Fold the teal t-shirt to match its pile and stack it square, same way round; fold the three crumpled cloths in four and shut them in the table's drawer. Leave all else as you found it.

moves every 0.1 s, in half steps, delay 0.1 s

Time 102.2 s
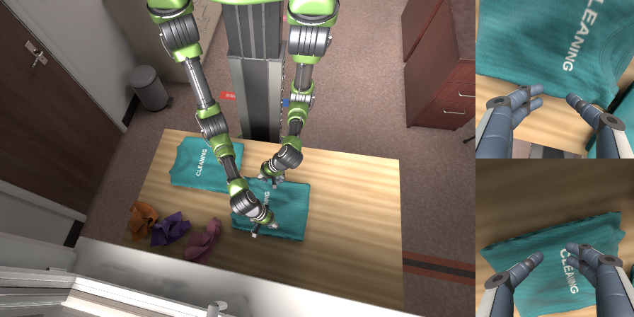C563 R496786316500600500408500538034t500474645i512525647m488525647e451728404 L507786365501600500400501497034t500526645i512475647m488475646e544745448

B500548501
B500555502
B499558502
B499555502
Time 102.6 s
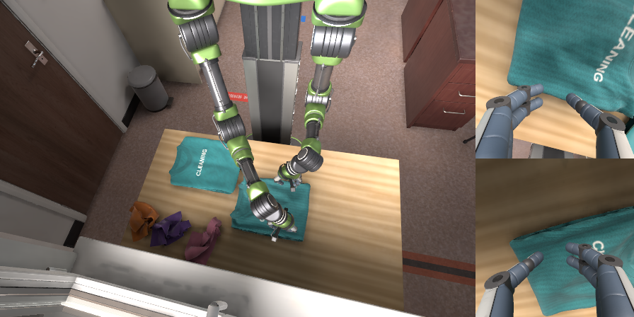C563 R517786311500600500407500538034t500474645i512525647m488525647e469728400 L527786360500600500400500496034t500526645i512475647m488475646e561745444

B500547501
B500534501
L492498502 B500520501
hold
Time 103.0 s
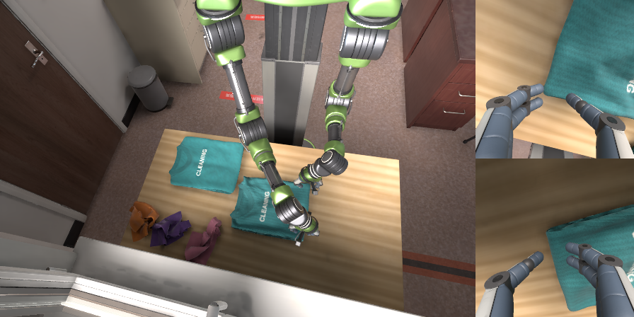C563 R536786307499600500407499537034t500474645i512525647m488525647e488729396 L546786356500600500400500496034t500526645i512475647m488475646e581745440

hold
hold
hold
hold
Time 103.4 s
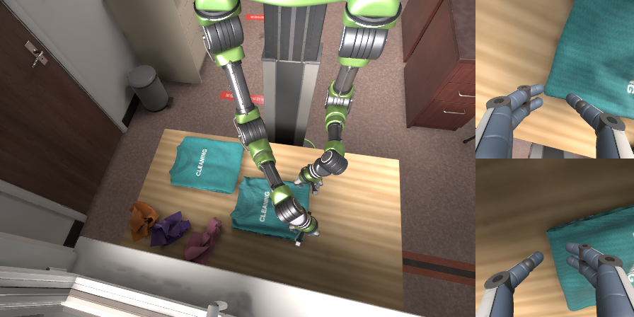C563 R535786308500600500407500537034t500474645i512525647m488525647e489729396 L545786357501600500400501496034t500526645i512475647m488475646e582745440

hold
hold
hold
hold
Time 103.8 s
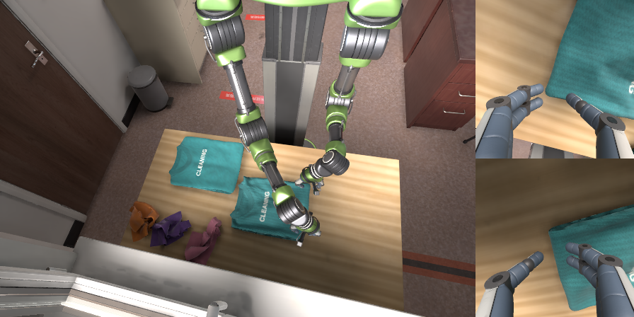C563 R536786307500600500407500537034t500474645i512525647m488525647e490728395 L546786356500600500400500496034t500526645i512475647m488475646e582745440

R497506503t500503500i500497500m500496500 L497506503500502500500t500497500i500503500m500503500
R497516505500498500500t500505499i500496499m500495499 L499516502500504500500t500497499m500502500
R497530505500496500500t500503500i500497500m500497500 L501530502500508500500t500489497i500509498m500508498
R497540505500494500500t500506499i500495499m500495499 L501540502500510500500t500498500i500502500m500501500
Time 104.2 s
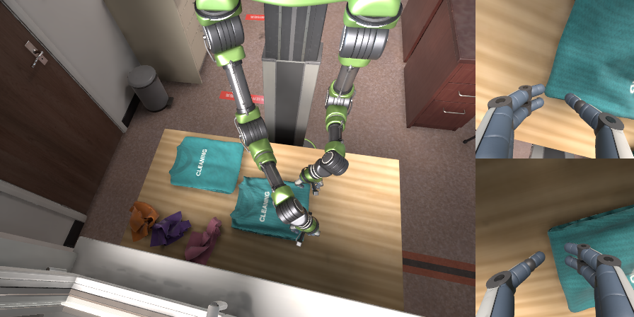C563 R536788308500600500407500537027t500477645i512522646m488522647e490728395 L546788357500600500400500497029t500523645i512477647m488477646e582745440

R495546506500492500500t500500501i500500501m500500501 L501546502500512500500t500491498i500507498m500507499
R495546506i500501500m500501500 L499548502500512500500t500504502i500498501m500499501
R495538506499494498500 L499540502498512501500
R497530505t500499500 L499530502
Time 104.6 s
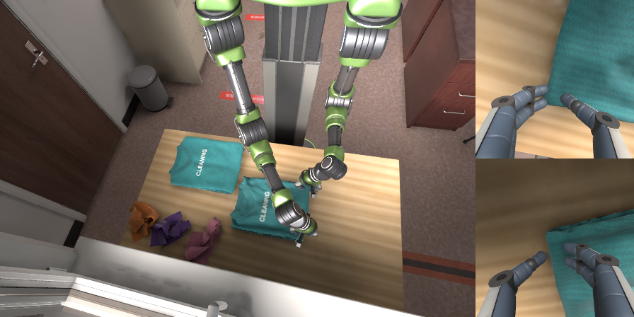C563 R535795308500600500406500533025t500478646i512521647m488521647e490728395 L546795357500600501400500504021t500519645i512481646m488481646e582745440

R497518503 L501518502498506501500
R499508504500498500500
R499500502
hold
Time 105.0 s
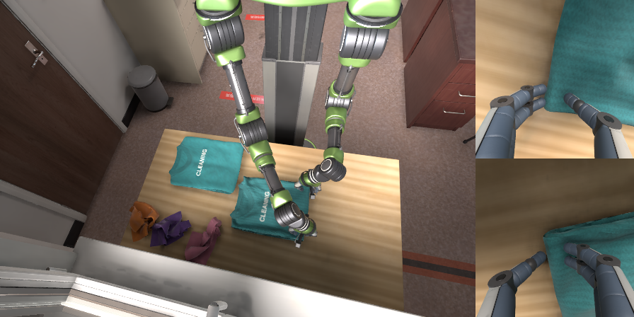C563 R535799309500600500405500532027t500478646i512522646m488522647e490728394 L546799357500600500400500507026t500523646i512479647m488479646e582745440

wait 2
R499500502 L499500502
R501514502 L499512502
R501526502498500501500 L501524502
R501528502 L501526502
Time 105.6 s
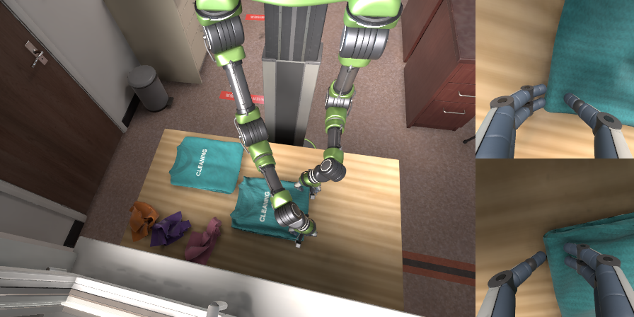C563 R535800309500600500405500531027t500478646i512522646m488522647e490728394 L546800357500600500400500508026t500523646i512479647m488479646e582745440

R500520500 L500520500
R500512500 L498512501
L499508502
Ri500499501 L499506502
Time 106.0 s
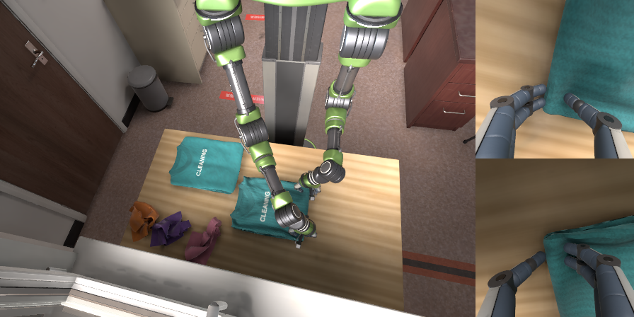C563 R535803308500600500405500531027t500478646i512522646m488521646e490727393 L546803356500600500400500508026t500522646i512479647m488479646e582745440

hold
Lt500501500
R499504502
R499506502 Li500499500m500500501
L501504502
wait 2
Rm500500501
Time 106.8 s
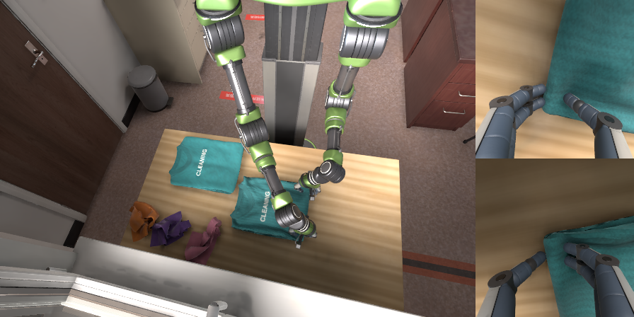C563 R535803308500600499405500531026t500478646i512522647m488521646e490726393 L546803356500600500400500508027t500522645i512478647m488478647e582745440

Lt500502501
hold
Lm500500499
R499506504 Li500501500
Ri500500499
Rt500502500i500497500m500498500 Lt500500501i500502500m500502500
Rt500505500i500495500m500494500 L499504502t500496500i500505500m500504500
Rt500505500 Lt500495500
Rt500506500i500495500m500494500 Lt500495500i500505500m500505500
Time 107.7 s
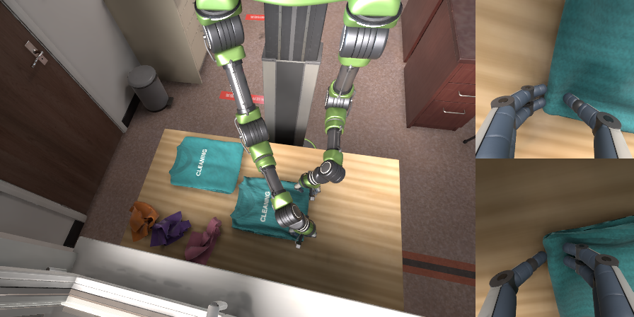C563 R535803308499600499405500531021t500481646i512520647m488519647e490726393 L546803356499600500400499508024t500521645i512481647m488480646e582745440

Rt500506500i500495500m500494500 Lt500495500i500505500m500505500
Rt500506500i500495500m500494500 Lt500501500i500505500m500505500
Rt500506500i500495500m500494500 Lt500501500i500506500m500505500
Rt500507499i500495500m500493499 Li500506500m500505500
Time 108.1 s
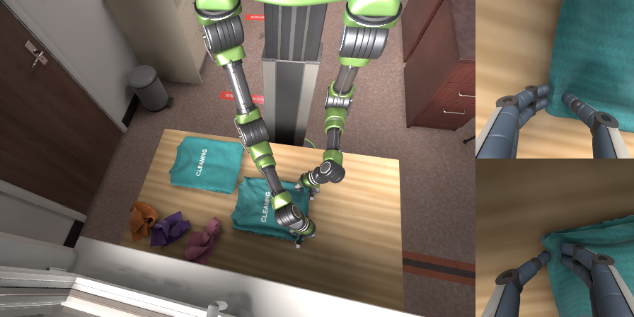C563 R535803308500600499405500531012t500486646i512516647m488515647e490726393 L546803356499600499400500508018t500520646i512485647m488484647e582745440

Rt500507499i500495500m500499499 Li500506500m500505500
Rt500507499i500494500m500499499 Li500507499m500505500
Rt500504498i500497499m500495499 Li500507499m500505500
Rt500515492i500487495m500485495 Li500507499m500505500
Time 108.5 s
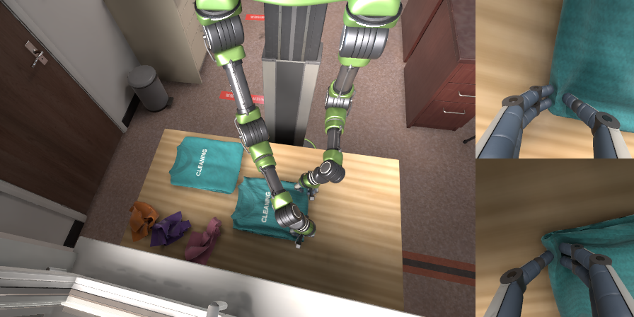C563 R535803308500600499405500531007t500490647i512515648m488515647e490727393 L546803356499600500400500508013t500520646i512491647m488489647e582745440

Rt500526484i500478490m500476490 Li500506500m500505500
Rt500530481i500474487m500473487 Li500506500m500506500
Rt500528482 Li500506499m500506500
Rm500475487 Lm500507499
